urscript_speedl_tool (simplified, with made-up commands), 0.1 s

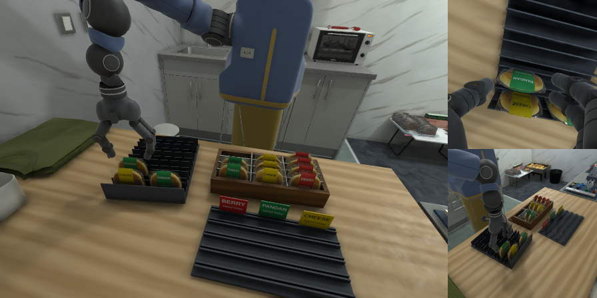R -271 383 516, 0 100 0, 99 0 12, 86, tips 0 -55 177, 15 53 178, -15 54 178. Base. Camera 503, 3 57 82, 100 -5 0

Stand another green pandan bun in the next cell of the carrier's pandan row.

speedl(in_tool([0.000, -0.005, 0.070, -0.01, 0.01, -0.05]), a=5)
rq_move(111)
set_thumb([0.000, 0.000, 0.000])
set_index([0.000, 0.000, 0.000])
set_middle([0.000, 0.000, 0.000])
set_base([0.000, 0.000, 0.00])
